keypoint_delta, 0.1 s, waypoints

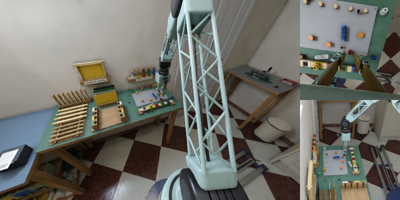R 118 643 818, -1 100 -2, 93 1 37, 40. Camera 710, 0 66 75, 100 0 0

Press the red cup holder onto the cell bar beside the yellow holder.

R500505499501500503501499503
